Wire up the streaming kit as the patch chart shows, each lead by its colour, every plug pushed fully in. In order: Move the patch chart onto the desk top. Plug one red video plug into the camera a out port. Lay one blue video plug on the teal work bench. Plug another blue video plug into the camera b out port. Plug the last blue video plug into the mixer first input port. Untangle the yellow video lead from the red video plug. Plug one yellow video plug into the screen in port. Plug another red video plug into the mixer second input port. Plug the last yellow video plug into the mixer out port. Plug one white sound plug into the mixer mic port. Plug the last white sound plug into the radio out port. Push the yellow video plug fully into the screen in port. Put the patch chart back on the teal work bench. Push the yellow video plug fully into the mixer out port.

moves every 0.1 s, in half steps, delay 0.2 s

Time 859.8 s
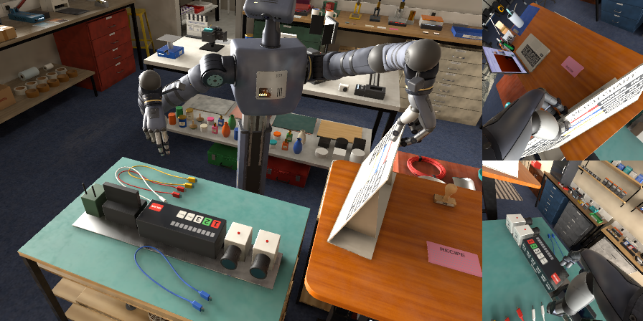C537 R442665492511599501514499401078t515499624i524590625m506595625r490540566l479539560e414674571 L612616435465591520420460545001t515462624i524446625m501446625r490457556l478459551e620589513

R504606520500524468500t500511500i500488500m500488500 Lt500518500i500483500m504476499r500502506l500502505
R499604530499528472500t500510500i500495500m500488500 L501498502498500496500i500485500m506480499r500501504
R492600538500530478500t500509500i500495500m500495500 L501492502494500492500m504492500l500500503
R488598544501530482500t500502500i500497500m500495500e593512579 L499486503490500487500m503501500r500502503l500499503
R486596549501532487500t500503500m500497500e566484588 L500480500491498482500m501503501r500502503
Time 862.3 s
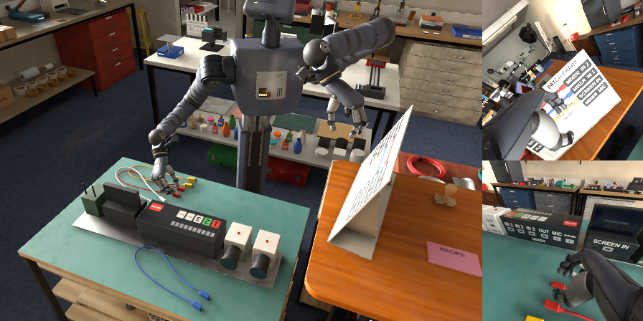C537 R442730507552583482466500406028t515525625i524568625m506569625r490540566l479539560e452684613 L577619447510599488427515567044t515483624i524424625m506424625r490460566l479461560e616573522

L459578484495534498500
L461578484495534498500
L461578484493536499500
L462578485493536499500
L462578485493534499500e502540478
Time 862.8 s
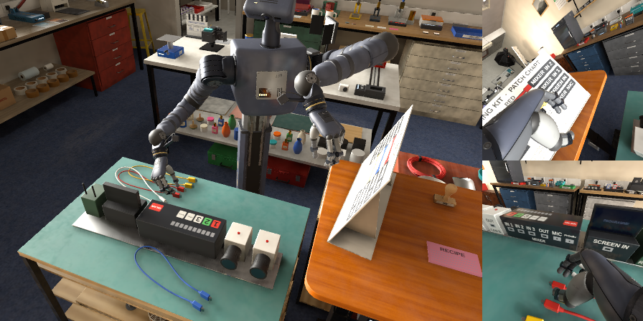C537 R442730507552583482466500406028t515525625i524568625m506569625r490540566l479539560e452684613 L566641443506598481453520586044t515483624i524424625m506424625r490460566l479461560e619583516

L462578485493534499500e497540477
L461578484493536499500e495544478
L461578484493536499500e495550478
L461578484493534499500e495554478
L463578485493534499500e500566478
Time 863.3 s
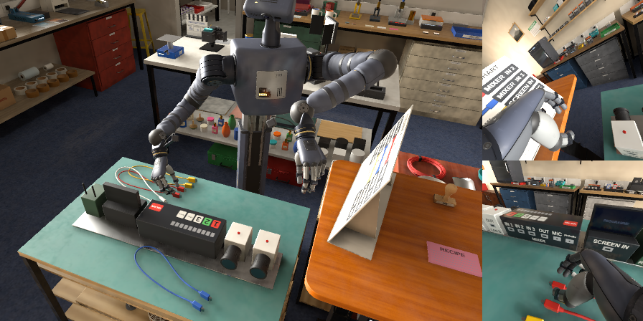C537 R442731507552583481466500406028t515525625i524568625m506569625r490540566l479539560e452684613 L554663438500596473485526595044t515483624i524424625m506424625r490460566l479461560e619595509

L463578483493536499500e505582481
L463580483493534499500
L468578485493530499500e497578488
L476578488493524499500
L485572491496514500500
